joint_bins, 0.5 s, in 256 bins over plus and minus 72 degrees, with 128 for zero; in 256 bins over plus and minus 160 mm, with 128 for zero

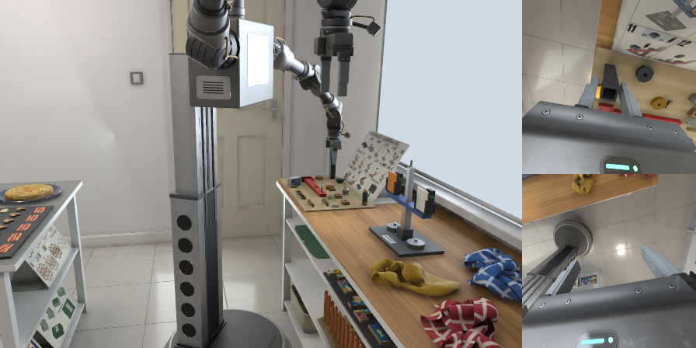R joints -28 138 27 110 -64 34 113, 460 -420 558, 0 0 -100, 48 -88 0, 110. L joints 50 68 -121 40 -24 32 -63, 275 787 101, 0 0 -100, 48 -88 0, 37. Torso joints 930. Base. Camera 630 -1441 629, -31 92 -26, 95 32 0

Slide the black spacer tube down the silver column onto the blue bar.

128 128 128 128 128 128 128 255 127 127 128 127 128 129 128 79 128 128 128 128
